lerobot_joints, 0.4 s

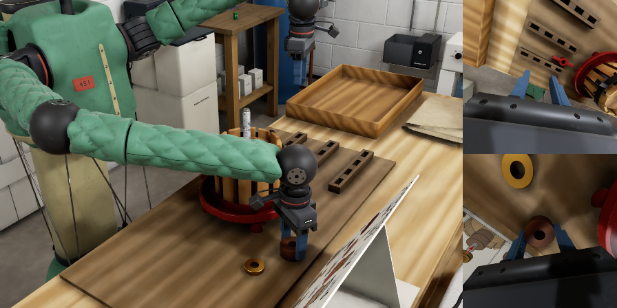R joints 97 18 -107 58 -77 81 -28, 1015 -89 895, 0 0 -100, -92 40 0, 53. L joints 128 51 -118 105 113 -87 68, 746 297 1114, 0 0 -100, 34 -94 0, 40. Torso joints 573. Camera 1529 -812 1629, -60 63 -49, 73 68 -3
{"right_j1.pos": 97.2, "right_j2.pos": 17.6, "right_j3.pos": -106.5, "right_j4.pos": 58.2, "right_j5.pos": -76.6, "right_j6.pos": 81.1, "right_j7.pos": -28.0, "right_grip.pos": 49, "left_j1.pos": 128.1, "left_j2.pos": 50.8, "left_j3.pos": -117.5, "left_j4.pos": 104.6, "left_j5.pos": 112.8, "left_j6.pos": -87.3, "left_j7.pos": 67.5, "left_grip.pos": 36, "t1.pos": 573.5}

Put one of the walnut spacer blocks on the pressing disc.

{"right_j1.pos": 100.3, "right_j2.pos": 18.7, "right_j3.pos": -105.4, "right_j4.pos": 61.3, "right_j5.pos": -75.8, "right_j6.pos": 83.8, "right_j7.pos": -26.1, "right_grip.pos": 40, "left_j1.pos": 128.1, "left_j2.pos": 50.9, "left_j3.pos": -117.5, "left_j4.pos": 104.7, "left_j5.pos": 112.8, "left_j6.pos": -87.3, "left_j7.pos": 67.6, "left_grip.pos": 36, "t1.pos": 573.6}
